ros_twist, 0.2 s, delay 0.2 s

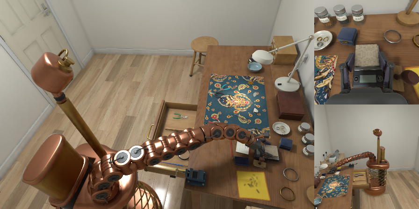R 901 386 167, 82 0 -57, 0 -100 0, 64. Camera 587 -269 1256, -27 61 -74, 96 25 -15

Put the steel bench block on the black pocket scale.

twist: {linear: {x: -0.001, y: -0.002, z: -0.001}, angular: {x: 0.00, y: 0.00, z: 0.00}}
gripper: {position: 0.048}
